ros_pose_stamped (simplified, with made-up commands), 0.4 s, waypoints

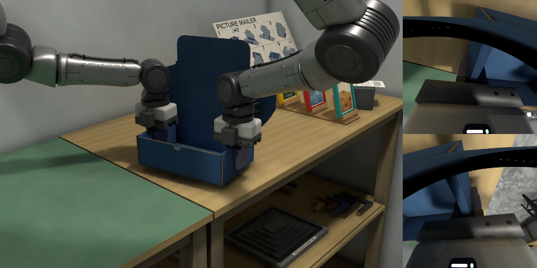R 312 -244 45, 0 0 -100, -26 -96 0, 9. L 372 -26 46, 0 0 -100, -26 -96 1, 9. Base. Camera -616 -434 488, 89 26 -37, 28 -96 -2
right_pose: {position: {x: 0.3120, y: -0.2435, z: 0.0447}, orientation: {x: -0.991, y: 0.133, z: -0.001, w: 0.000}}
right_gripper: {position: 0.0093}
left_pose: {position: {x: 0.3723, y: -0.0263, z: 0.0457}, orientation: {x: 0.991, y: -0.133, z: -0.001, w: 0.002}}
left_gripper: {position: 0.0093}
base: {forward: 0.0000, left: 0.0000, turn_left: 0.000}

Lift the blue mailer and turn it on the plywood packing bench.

right_pose: {position: {x: 0.3446, y: -0.2087, z: 0.0503}, orientation: {x: -0.999, y: -0.040, z: 0.000, w: 0.000}}
right_gripper: {position: 0.0065}
left_pose: {position: {x: 0.3259, y: 0.0159, z: 0.0503}, orientation: {x: 0.999, y: 0.045, z: 0.000, w: 0.002}}
left_gripper: {position: 0.0067}
base: {forward: 0.0001, left: -0.0001, turn_left: 0.000}
